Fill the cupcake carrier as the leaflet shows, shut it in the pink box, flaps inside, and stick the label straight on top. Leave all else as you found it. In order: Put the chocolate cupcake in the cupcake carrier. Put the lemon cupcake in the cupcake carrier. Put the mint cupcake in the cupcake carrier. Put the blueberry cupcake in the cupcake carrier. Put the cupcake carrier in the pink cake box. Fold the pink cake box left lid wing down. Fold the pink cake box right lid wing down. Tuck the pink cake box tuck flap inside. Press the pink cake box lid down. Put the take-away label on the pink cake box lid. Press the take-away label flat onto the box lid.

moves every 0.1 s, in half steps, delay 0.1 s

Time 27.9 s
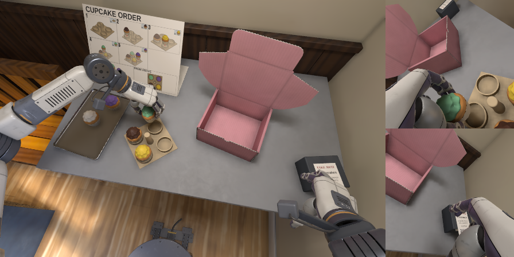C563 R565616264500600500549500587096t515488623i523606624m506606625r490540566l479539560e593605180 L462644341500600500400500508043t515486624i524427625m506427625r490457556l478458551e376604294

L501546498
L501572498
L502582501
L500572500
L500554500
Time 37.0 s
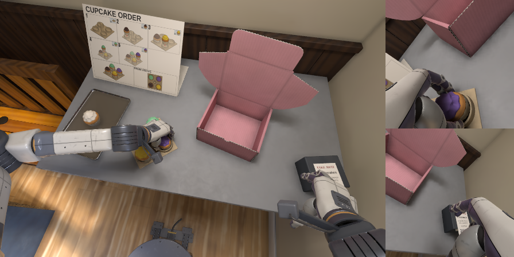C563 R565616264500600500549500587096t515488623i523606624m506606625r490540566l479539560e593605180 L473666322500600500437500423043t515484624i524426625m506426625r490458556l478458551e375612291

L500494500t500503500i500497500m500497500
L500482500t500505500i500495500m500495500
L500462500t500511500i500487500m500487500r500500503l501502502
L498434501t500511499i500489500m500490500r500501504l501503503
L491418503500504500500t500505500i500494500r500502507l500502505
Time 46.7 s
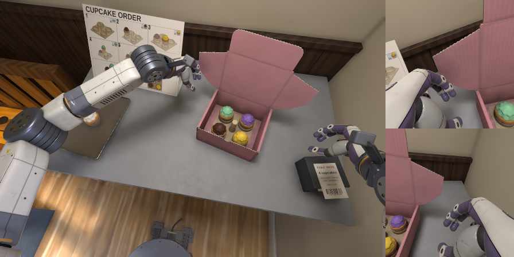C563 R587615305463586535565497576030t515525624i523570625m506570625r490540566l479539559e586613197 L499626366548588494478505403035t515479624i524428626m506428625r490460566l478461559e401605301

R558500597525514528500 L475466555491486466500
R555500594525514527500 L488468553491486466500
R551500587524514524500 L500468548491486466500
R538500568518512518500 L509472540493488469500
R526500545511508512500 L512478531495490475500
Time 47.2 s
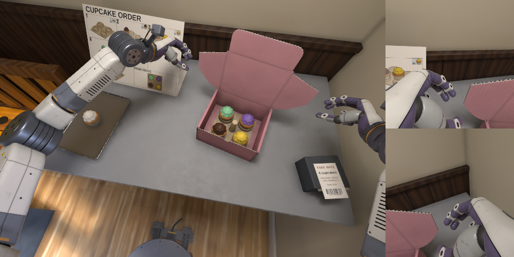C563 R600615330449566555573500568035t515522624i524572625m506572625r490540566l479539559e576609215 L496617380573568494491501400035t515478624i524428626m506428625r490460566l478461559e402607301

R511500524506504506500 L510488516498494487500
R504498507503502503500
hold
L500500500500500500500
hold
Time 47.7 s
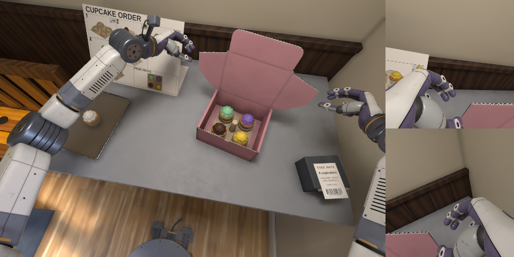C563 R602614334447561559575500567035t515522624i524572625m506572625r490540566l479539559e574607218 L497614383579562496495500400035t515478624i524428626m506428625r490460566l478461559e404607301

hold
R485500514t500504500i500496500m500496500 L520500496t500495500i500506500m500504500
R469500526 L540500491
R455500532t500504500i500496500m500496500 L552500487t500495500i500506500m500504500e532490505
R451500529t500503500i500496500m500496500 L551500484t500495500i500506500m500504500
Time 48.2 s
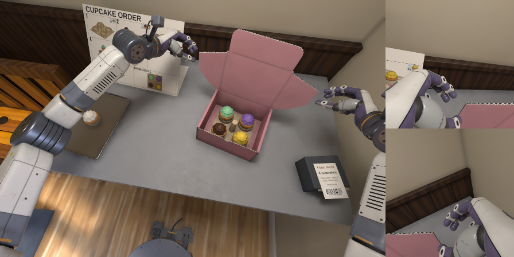C563 R598614337447562559575500566028t515525624i524568625m506569625r490540566l479539559e572607220 L503615382579562496495500400026t515474624i524434626m506432625r490460566l478461559e408607302

R455500524t500503500i500496500m500496500 L546498480t500496500i500506500m500504500
R464500516t500503500i500495500m500496500e494502505 L537500482t500496500i499506500m500504500
R481500509t500503500i500495500m500496500 L520500489t500496500i499506500m500504500
Rt500503500i500495500m500496500 L507500496t500495500i500506500m500504501
Rt500503500i500495500m500496500 Lt500495500i500506499m500504500
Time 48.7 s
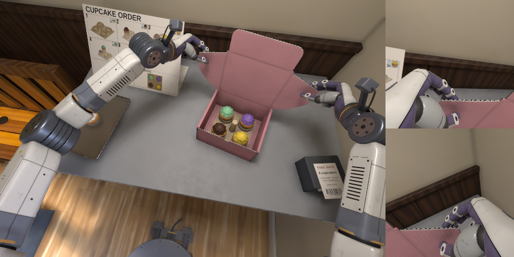C563 R590614342448562559575500566017t515529624i524561625m506563625r490540566l479539559e570608222 L512614378579562496495500400012t515468625i523443626m506438625r490460566l478461559e412606302

Rt500498500i500495500m500496500 Lt500495500i500506500m500505500
Ri500495500m500496500 Lt500495500m500506500
Ri500495500m500495500 Lt500495500m500505500
Ri500495500m500495500 Lt500499500m500506500
Ri500496500m500495500 Lt500495498i499505498m500502499
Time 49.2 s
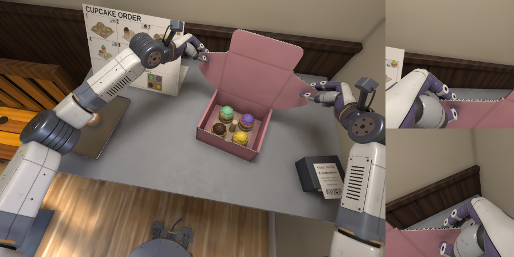C563 R590614342448562559575500566012t515528624i524554626m506556625r490540566l479539559e570608222 L512614378579562496495500400002t515463625i524448626m507445626r490460566l478461559e412606302

Rm500495500 Lt501488496i498508497m499504497r500499498l501499499
Rt500506499i499498499m500499499r500500499 Lt502481493i498509497m499506496r500500497l501499497
Rt501512498i499496498m500497498r500500497l500500498 Lt503480493m499507496r500500497
Rt501517496i498494497m500495496l500500497 Lt503481493i497509497r500500497l501500498
Rt501513496r500500497 Lr500500497l500500498
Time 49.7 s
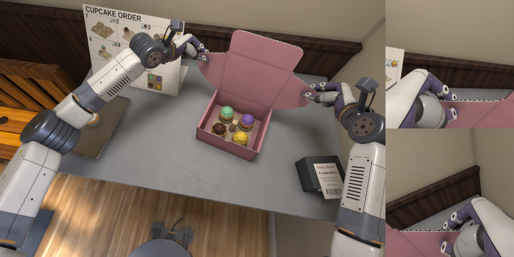C563 R590614342448562559575500566001t516535623i523549624m506552625r490540565l479539558e570608222 L512614378579562496495500400000t514462625i524450626m506446625r490460563l479460556e412606302

R500500500t501513496i498492497m499492496r500500497l501500497 Lt503482493r500500497l500500498
Rr500500497 Lr500500497l500500498
R496500493500506500500r500500497l501501498 L497502495500494500500
R485502479500516500500m499492496r500500497l500500498 L492502477500484500500r500499497l500499498
R473502467500526500500l500500498 L490504457500474500500
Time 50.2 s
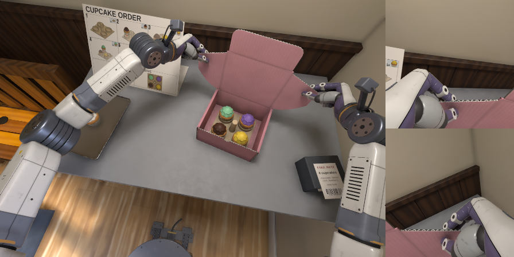C563 R589614341449561560577500564000t515536623i523548624m506552625r491540560l479540554e572611219 L512614377579562497497499400000t514462625i523451625m506447625r490460559l479460553e410607302

R460504459500532500500m500492496r499501497l500501498 L492504445500466500500
R453504463500534500500 L502506440500464500500r499499499l500499499
R445504469500536500500 L510504438502464501500
R438504477499536502500t505512496r500501499l500501499e487526500 L521504437500464500500
R435506487499536502500e479520515 L529504440501464498500t505483494r500498499
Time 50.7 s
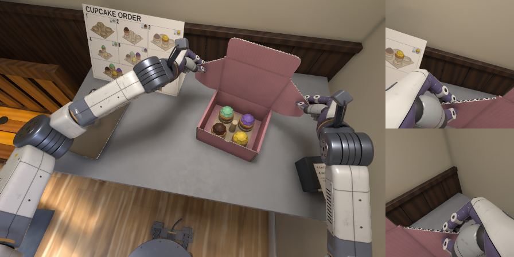C563 R580615331470562573593500538000t514537623i523549625m507551624r490541557l479541552e574621211 L510615365575562522528500404000t514461624i523450626m506447624r490458556l478459551e407612300

R435506493500536500500i497490496r500501499l500501499 L536506442501464498500e561508500
R435506501500534500500m499495498r500501499 L543506448500464500500t503482493i498511496m500504498e573500499
R438510504500532500500 L544510453500468500500m500501500
R441516501504526501500t500514495m500498499 L540516451503474497500
R447528490508516500500 L530526450506484494500
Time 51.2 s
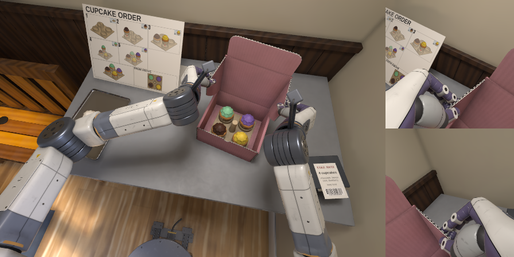C563 R567616330495561579600500507000t519535624i524552626m506548624r490542556l478542551e565625218 L516617353565561546557500418000t518462625i526446627m506450623r490457556l478459551e423614300

R458538479514504502500 L513536452508496488500t498481493i495515495
R469546472516496503500t497513495 L499544456508504486500
R480554471516494503500 L491550462508508486500t496482493
R483558472516492501500e510546445 L491554466508510486500e456538487
R489560474516492501500 L492556470508510486500t497483494i493518494e454536486
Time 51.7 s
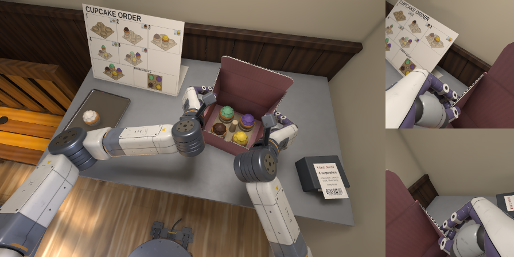C563 R560624322500548588600500500002t518535623i525554627m507550624r490542556l478542551e565637209 L514625343568548555563500422001t517461624i528443627m506447625r490457556l478459551e417624296

R492558477514492502500 L493556475508510488500e458534485
R493552483512492502500m499497499 L494550479507510490500e466536481
R495538490508492500500 L498538487504508493500t501482493i493518493e476532482
R496522499 Le489520488
R497510503499496502500 L507508496
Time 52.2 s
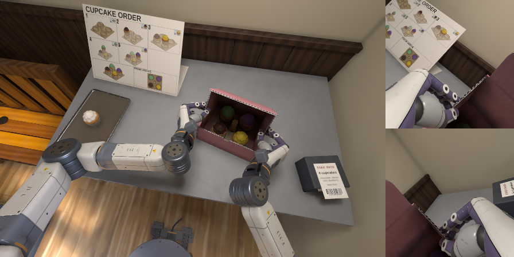C563 R559634316497537593600499504002t516534623i525553626m506550625r490542556l478542551e566644198 L511635339574537556560500420001t514462625i528445627m506447625r490457556l478459551e410632292

hold
Ri495485494 Li491519493m500502499
hold
Rt500508498i498492497m500498499 Lt502485495i495517494m500501500
R494506505t500501500i501500500m500499500 Lt502487496i502513496
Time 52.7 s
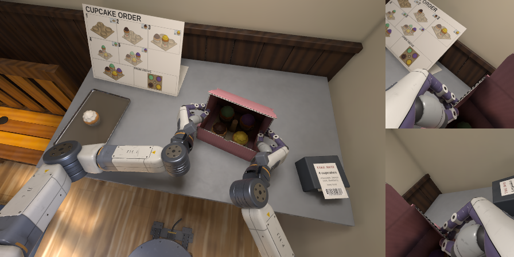C563 R559635316496536593600500504002t516534623i523552626m506550625r490542556l478542551e566644198 L511635339574537556560500420001t514462624i519446627m506446625r490457556l478459551e410632292

R495504503t500498500i501502500m500502500 Lt502488496m500501500
R495504503t500496500i500504500m500504500 Lt499489497
R495502494t499491500i500510499m500514500r500499502l500499501 Lt497490497m500499500
R487500479t499484500i499519497m500519500r500499504l500498504 Lt498490497i497511496m500502498
R479494460499498498500t499490500i498519496l501498506 Lt498490497
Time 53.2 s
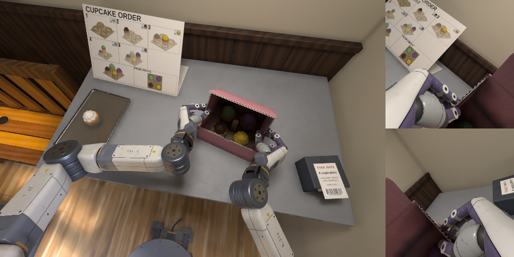C563 R558635315495537593600500505019t515527624i525562627m506560625r490542557l478541551e566645197 L512635339575538555559500420001t518463625i525446627m506447625r490457556l478459551e410632292

R466486440498496491500t500498500i498514496r500499506l500500504e512506466 Lm500502499
R461478434496492484500i500502501l500500502e522498463 Lt498490497i498509497
R463472443495486475500i500496502r500499505l500500502 Lr500500501
R469466457492482470500i500494502r500500502 Li498508497
R474464467491480468500i500496501m500501501r500500502l500500502 Lr500501501
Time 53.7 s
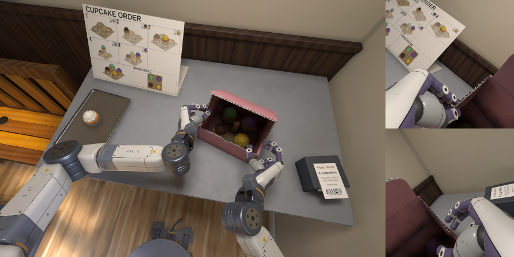C563 R549630301494541591598487513036t515521624i523575625m506571625r490540565l478540557e571644189 L512635338575538554559500419001t517464625i524448626m506449624r490457556l478458551e411632292

R473464471491480466500 Lt497490497
R473464471493480467500e531468488
R472464469493482467500e533464489
R473464471493482469500l501499501
R474462475493480469500
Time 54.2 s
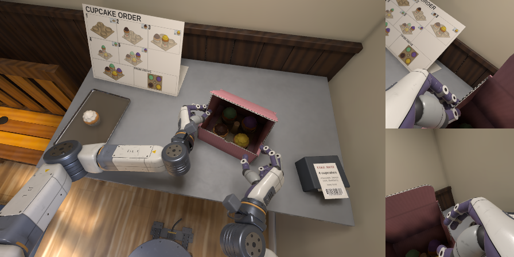C563 R542621292492549587587460530035t515522624i524572626m506572626r490540566l478540559e579636186 L512635339575538554559500419001t517464625i524448626m506449624r490458557l478459551e411632292

R476462484493480467500
R479462494493480467500
R480460504493480469500
R481460515493482469500
R484458526493482469500e517448528
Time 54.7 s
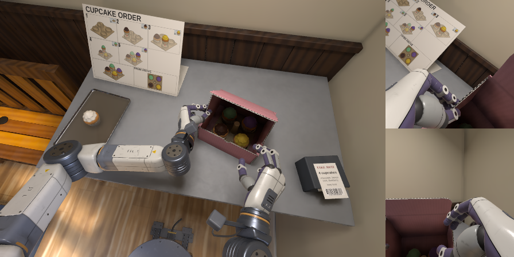C563 R536611290493557582565440547035t515522624i524572626m506572626r490540566l479539560e584626188 L512635338575538554559500419001t517464625i524448626m506449624r490458557l478459551e411632292

R485458535493480467500
R488456540493480467500
R487456542493482469500
R487456542493482469500
R485456542493480467500 Lt496490497i499507498m500499500l500500501
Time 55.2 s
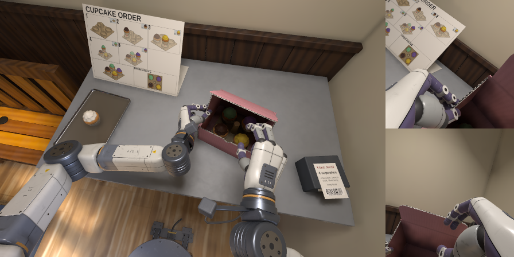C563 R533600300498563577536428560035t515522624i524572626m506572626r490540566l479539560e586612197 L512635338575538555559500419001t517464625i524448626m506449624r490458557l478459551e411632292

R487456542493480467500
R488460538492482470500
R490466533493486475500e500444521
R491474522497490482500
R497488510498494491500
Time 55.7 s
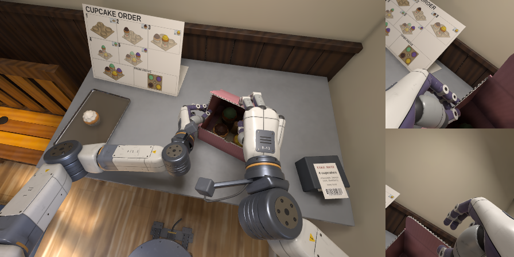C563 R530590309504568573507427568035t515522624i524572626m506572626r490540566l479539560e586599203 L512635338575538554559500419001t516464625i525447626m506448624r490458557l478459552e411632292

R499498502
hold
hold
R503516511500502500500
R506536523
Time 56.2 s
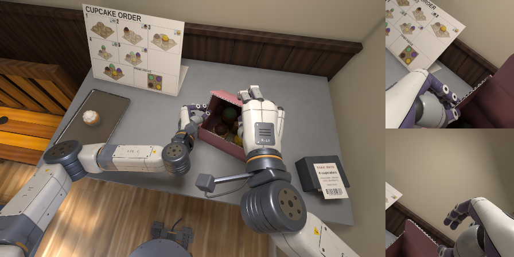C563 R529590310504568573504427568035t515522624i524572626m506572626r490540566l479539560e585599204 L512635338575538554559500419001t516464625i525447626m506448624r490458557l478459552e411632292

R509556534500504500500
R508562536500504500500
R504562522496504501500e489528509
R495556503491502502500e495516503
R490552486483500501500
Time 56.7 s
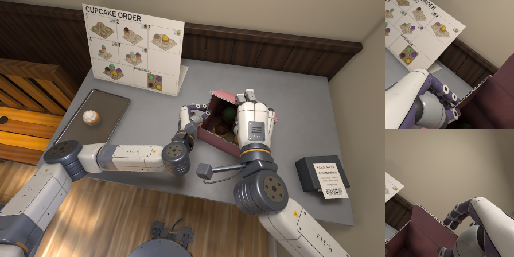C563 R531604317506570571506429570036t515522624i524572626m506572626r490540566l479539560e583606206 L512635338575538554559500419001t516464625i525447626m506448624r490458557l478459552e411632292

R487550479477500501500
R491552483472500502500i500497499
R494560492472498502500i500495499
R503562505477498501500i500495499m500498499
R510560516483498501500i500498500m500497499e493504508
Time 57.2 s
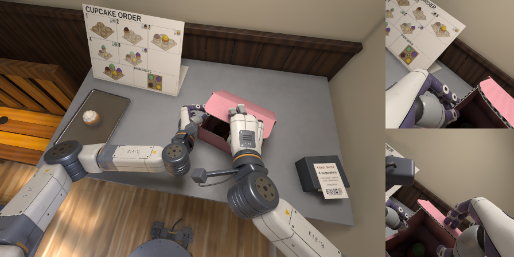C563 R529617313505582557506443582036t515522624i524572625m506574626r490540566l479539560e582606207 L512636338575538554559500419001t514464625i525447626m506448624r490458557l478459552e411632292

R515552521i500501500e494506506 Lt500490496l501500500
R513538521m500496500
R506512506498500501500
R497490491
R492476485m500501501 Lt500489497
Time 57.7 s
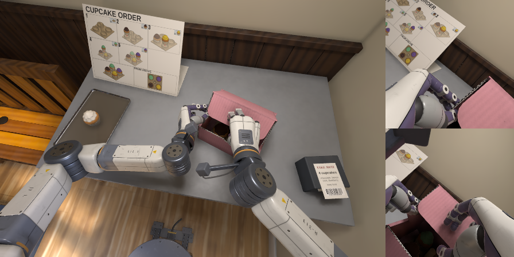C563 R530625316504586552506448585034t515522624i524572625m506569624r490540566l479539560e582607207 L512635339575538555559500419001t514465625i525448626m506448624r490458557l478459552e411632292

R493476488m500502501
R498484493m500503502
Rm500504502
R500500500
Rm500504501
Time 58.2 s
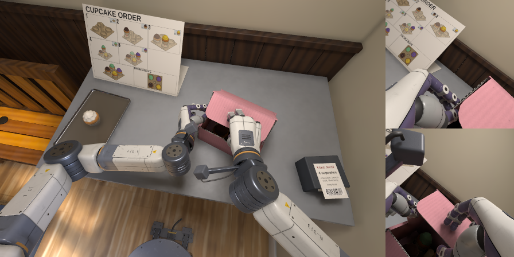C563 R529621314504586551506448585035t515522624i524572625m506571625r490540566l479539560e582605207 L512635338575538554559500419002t515465625i525448626m506448624r490458557l478459552e411632292

Lt500492498i498506498
L499502498t500497499i499502499
Rm500503501 L497500497t500501500i500499500m500499500
Rm500503501 L497500497t500503500i500496501m500496500
L497500495t500504499i501494500m500494500
L488502486t500515499i501477498m500483501r500501504l500501502
L474500475t500513500i500479498l501503503
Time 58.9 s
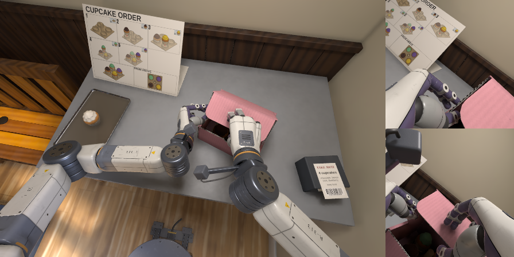C563 R529621313504586552506448585035t515522624i524572625m506572626r490540566l479539560e582605207 L511635337575538554558500419017t515472624i526440626m506440624r490458558l478459553e409632292

Rm500503500 L452498471501504504500t500507500i499487499m500489501l501503504e448494499
L436494478502510509500i498498500r500500502e425480500
L430488516504516516500r500500502e409460504
L438484554504522522500r500500502l500500502e410444506
L457482573505526526500r500500502
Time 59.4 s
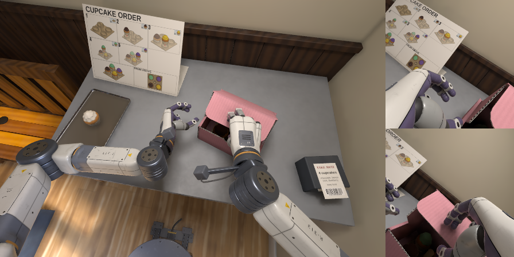C563 R529621313504586552506448585036t515522624i524572625m506573625r490540566l479539560e582605207 L496633337576545547549508413035t515479624i524428625m506429625r490459563l479462557e391625292

Rm500501501 L477484568502526528500r500500502
L498486562504526528500r500500502l500499501
L513488554504526528500
L526492552504526528500r500501501l500499501
L533492550505526526500r500501501e527462521
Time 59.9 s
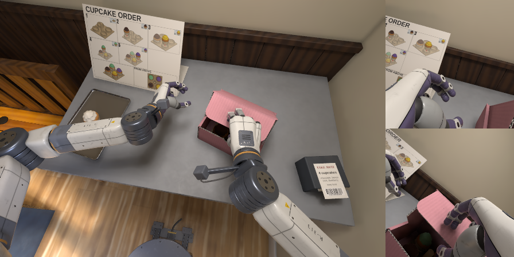C563 R529621313504586552506448585036t515522624i524572625m506573625r490540566l479539560e582605207 L496631352572562531524520405035t515479624i524428625m506429625r490459565l479461559e386614295

Rm500501501 L535494548505526526500e533458523
L536492546505526526500
L538492547504526528500
Rm501500500 L540492548504526528500
L540494548504526528500
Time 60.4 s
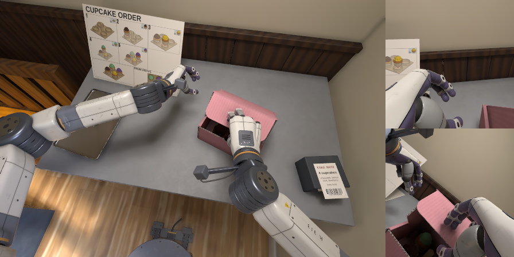C563 R529621313504586552506448585035t515522624i524572625m506573626r490540566l479539560e582605207 L505629364560578517495526403035t515479624i524428625m506429625r490460566l479461559e397604301

L539494545505526526500
L539494545505526526500
L541492544506526529500
Rm499500500 L547494539506526529500
L556496529505524526500
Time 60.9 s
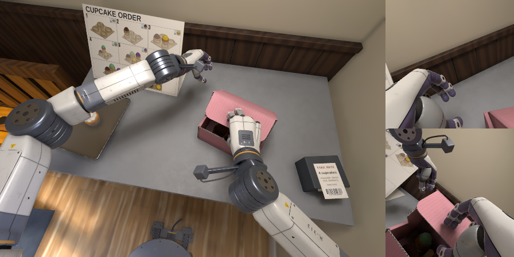C563 R529621314504586552506448585035t515522624i524572625m507572625r490540566l479539560e582605207 L515628375542590508466524409035t515479624i524428625m506429625r490460566l479461559e416595303

L574498512504520522500
L589500489505516518500e615480480
L594506466503510511500e597484477
L595508449
L588508445
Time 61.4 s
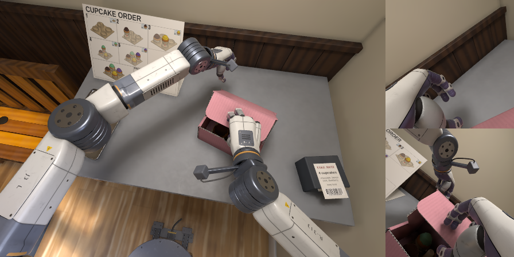C563 R529621313504586552506448585035t515522624i524572625m506572625r490540566l479539560e582605207 L536629371531595505452520415035t515479624i524428625m506429625r490460566l479461559e443592299

L580508449
Rm500500501 L560508462
L542506473
L521502487
hold
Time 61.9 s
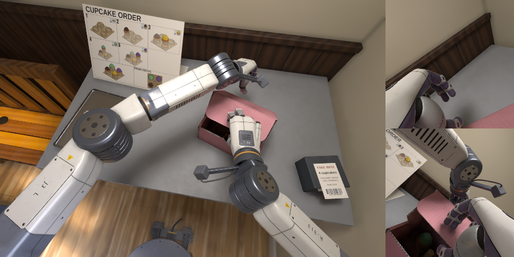C563 R529621313504586552506448585035t515522624i524572625m506572626r490540566l479539560e582605207 L550630361531595506452521415035t515479624i524428625m506429625r490460566l479461559e453592294

hold
hold
hold
R495508494 L495508490
R491512489500502500500 L490518478500502500500
R490514486500504500500m500500499 L485522473
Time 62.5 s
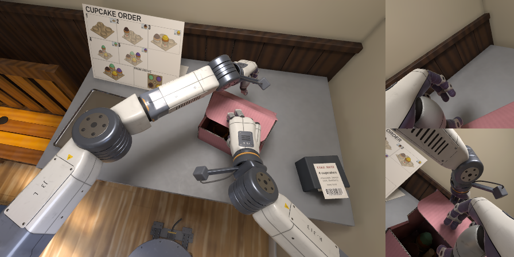C563 R528622312504586552506448585035t515522624i524572625m506572626r490540566l479539560e582606207 L550632359531595506452521415035t515479624i524428625m506429625r490460566l479461559e450593295

R491514489500504500500 L487518475500502500500
R492526493508506500500 L491512483500502500500
R495538496515510498500e492542493 L497510491
R496544499520512498500e487548494 L500508494
R498542501522512496500m500501501e483556493 L497508495t499505500
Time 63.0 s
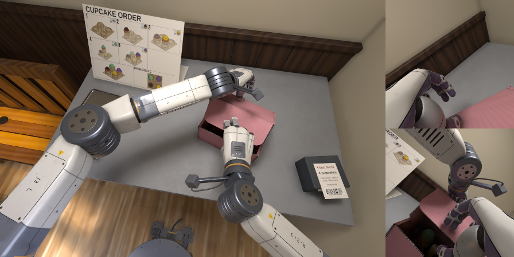C563 R527629311509580559512440579035t515522624i524572625m506571624r490540566l479539560e581614206 L547634355531595506451521415031t515475624i524428625m506429625r490460566l479461559e444594298

R498544506520512496500e478558496 L497508495
R500540508520512496500 L497506497t499506501
R501538511520512496500 L499506498t499507501
R501538511518512495500m500502501 L497506497
R501536511518512495500 L497508495t499507501
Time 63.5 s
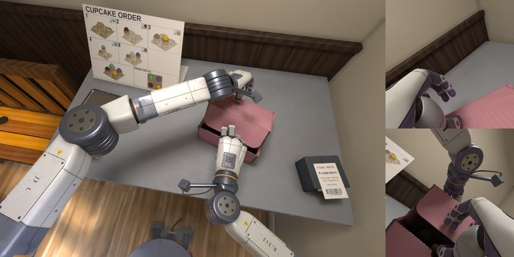C563 R527638312518568571517427566034t515522624i524572625m506570625r490540566l479539560e575628204 L547636354531595505451521415032t515476624i524428625m506429625r490460566l479461559e443595298

R502532509516512494500m500503502
R503528509516512494500 L499508496t499508501
R503526511516512494500m500504502e475526507 L499508496
R500524506512510495500 L497508495t499509501
R499522502507508496500m500504501 L497508497
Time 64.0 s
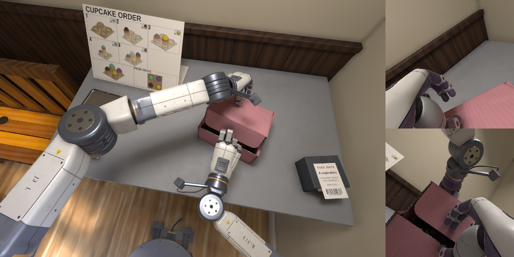C563 R527644314529557577519418553035t515522624i524572625m506571626r490540566l479539560e568636205 L546637353531595506451521415032t515476624i524428625m506429625r490460566l479461559e442595299

R498520499507506498500 L497510497t499510501
R498518499507504498500 L499510498e498494501
R499516498 L499512496t499511501e496494501
R499514498 L497512495t499512502e498504501
R499514496 L497512495e498510501
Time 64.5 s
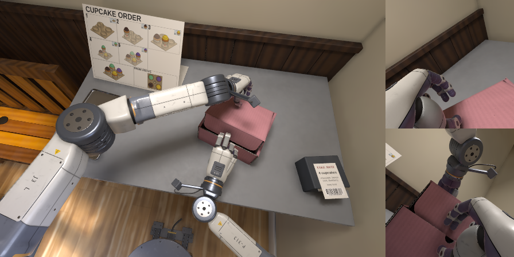C563 R526649313532553579520415549035t515522624i524572625m506572626r490540566l479539560e566640204 L546638353531595506451521415032t515475624i524428625m506429625r490460566l479461559e441595299

R499514498 L497512497t499513502e499508502
R499510498 L499512498t499514501e496502501
hold
Lt499515501
Rm500504500
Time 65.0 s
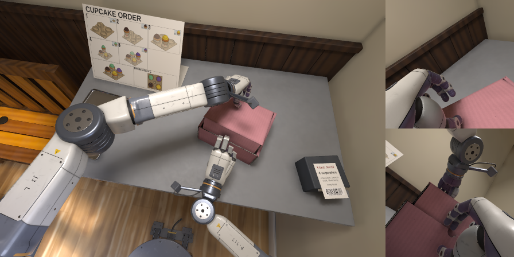C563 R526651312532553579520415549035t515522624i524572625m506571625r490540566l479539560e565641204 L546639352531595506451521415033t516476625i524428625m506429625r490460566l479461559e441595299

R502498501
R494496486 L499514496t498515500
R491494468 L498522493
R515496450499498498500m500500501e530492463 L498526493
R552500440499498496500m500497500e554478439 L497522495t498507500
R579502438497496495500e566468422 L499522496t498505500
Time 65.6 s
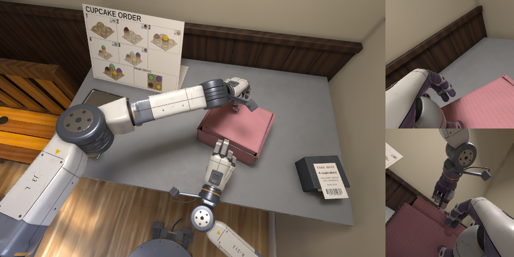C563 R527650305532553579518415550037t515522624i524572625m506575626r490540566l479539560e571640196 L545642351531595505451521415042t515485625i524428625m506429625r490460566l479461559e440596299

R591506442497496495500e566462413 L499520496t499503500
R595504447497496495500e560456412 L499514498t499502500
R599504449498496493500e553454409 Lt500501500
R599504450498496493500e546452410 Lt500500501
R599506450497496495500e537450413 L501508502t500500501
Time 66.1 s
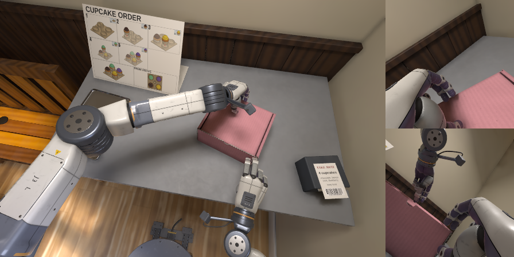C563 R551651290532552579512415552035t515522624i524572625m506572626r490540566l479539560e586629173 L545644351531595505451521415040t514483624i524428625m506429625r490460566l479461559e439597299

R599504450497496495500e530448415 L501494504t500499501
R601504451497496495500e522448419 L497476510
R601504451497496495500e516450426 L487450521501504496500t500497500
R601502451499496496500e511452430 L476434530500510492500t500496499
R599502450499496496500 L461442545499518489500
